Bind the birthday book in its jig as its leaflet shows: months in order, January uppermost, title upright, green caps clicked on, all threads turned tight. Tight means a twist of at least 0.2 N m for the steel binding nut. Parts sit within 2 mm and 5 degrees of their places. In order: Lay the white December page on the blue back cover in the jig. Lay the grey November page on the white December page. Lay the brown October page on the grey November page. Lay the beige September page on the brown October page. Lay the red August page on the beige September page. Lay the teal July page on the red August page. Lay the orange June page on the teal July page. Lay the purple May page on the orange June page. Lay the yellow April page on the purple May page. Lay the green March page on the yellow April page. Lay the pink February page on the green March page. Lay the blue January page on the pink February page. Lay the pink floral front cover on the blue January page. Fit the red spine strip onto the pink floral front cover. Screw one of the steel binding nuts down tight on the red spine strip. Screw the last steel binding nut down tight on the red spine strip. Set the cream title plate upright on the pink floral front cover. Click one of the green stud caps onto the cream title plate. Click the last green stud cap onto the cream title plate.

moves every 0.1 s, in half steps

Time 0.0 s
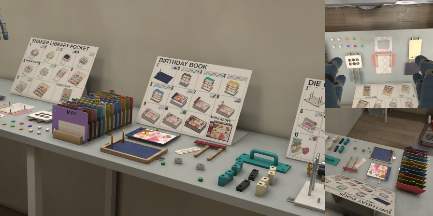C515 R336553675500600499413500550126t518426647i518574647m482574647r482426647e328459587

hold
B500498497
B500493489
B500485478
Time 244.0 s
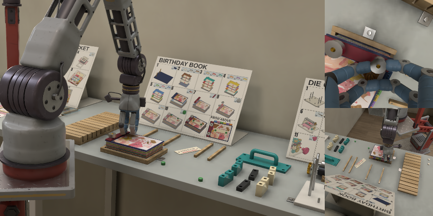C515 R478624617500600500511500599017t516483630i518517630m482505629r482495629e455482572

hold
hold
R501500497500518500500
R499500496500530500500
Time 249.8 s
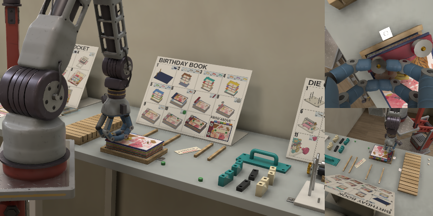C515 R467624599500600500581500558018t520483630i518517630m482505629r482495629e450476565

hold
hold
hold
R501500502500498500500t499511495i501484492m500486491r500515491
R501500502500494500500t500499500i500499500m500499500r500501500
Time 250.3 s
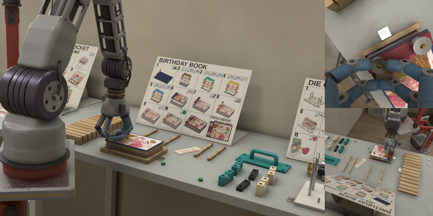C515 R467624599500600500582500557018t520483630i518517630m482505629r482495629e450476565

R501498502500492500500m500500501r500500501
R501500502500494500500i500500499m500500499r500499500
R500500500500494500500t500500499i500500499m500500499
R500498500500494500500t500499500m500500499r500499499
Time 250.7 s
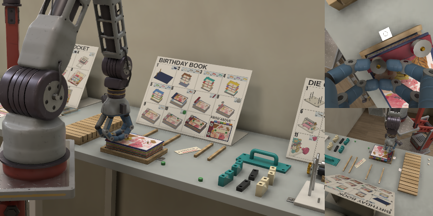C515 R467624599500600500579500561022t520481630i518519630m482506630r482493630e450476565

R500496500500496500500t500496500i500504500m500504499r500496499
R501492502500496500500t500491502i500508500m500511500r500489500
R500486500t499492500i500508500m500514500r500486500
R500480500t499496500i500504500m500513501r500488501
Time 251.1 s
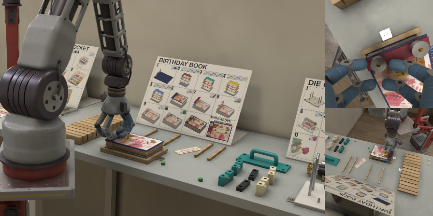C515 R467623599500600500577500563033t520475631i518524630m482512630r482487630e449475563

R500474500t499501499i500499500
R500470500t499503500i500497500
R500480500t499503500i500497500
Rt499503500
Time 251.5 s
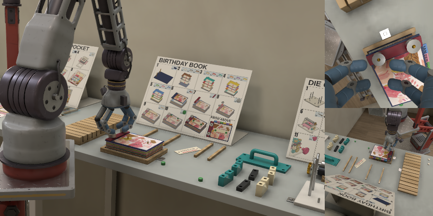C515 R467617599500600500577499563033t519475630i518524630m482523631r482478630e447472559

hold
Rt500501500
Ri500500501
Rt500494506i500506506m500506506r500494506
Rt500480514i500521515m500522515r500478515
Rt500466516i500539516m500540516r500460516
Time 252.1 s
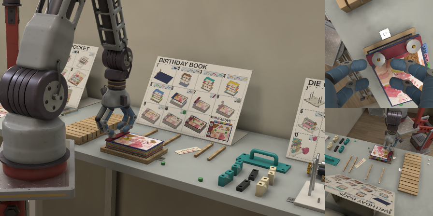C515 R467617599500600500577500563044t518470637i518530637m482530637r482470637e447472559

Rt500459511i500543510m500543510r500456510
Rt500471503i500530502m500530502
Rt500482499i500515499m500515499r500485499
Ri500504499r500496499
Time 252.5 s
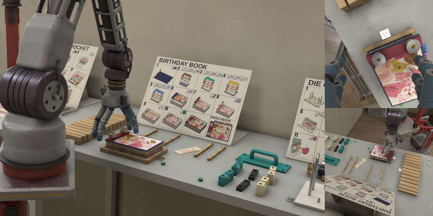C515 R467617599500600500577500563126t518429648i518573647m482573647r482427647e447472559

hold
R506496501500496500500t500504500i500498500m500498500r500502500
R532478505500482500500t500508500i500495500m500494500r500505500
R563462511500464500500t500511500i500492500m500491500r500508500
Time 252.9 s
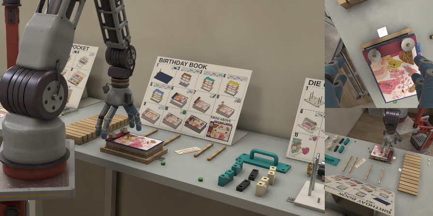C515 R472614600500600500571500570122t518432647i518570647m482570647r482430647e448471558

R594472514498438501500t500510499i500490499m500490499r500510499
R616490518500414500500t500508499i500490499m500490499r500510499
R627502520499404498500t500506500i500490500m500490500r500511500
R625500521499402498500t500505500i500490500m500490500r500511500
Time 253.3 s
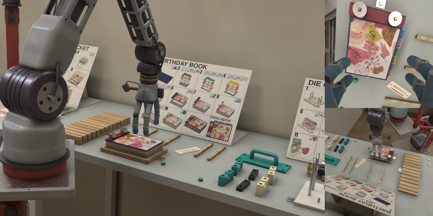C515 R496612604500600500518500598099t518442647i518558647m482557647r482443647e458475557

R622504519499404498500t500505500i500489500m500489500r500511500
R615508517501410497500t500506500i500488500m500489500r500511500
R598516516501424497500t500507500i500488500m500489500r500511500
R579526514501440497500t500507500i500488500m500489500r500512500
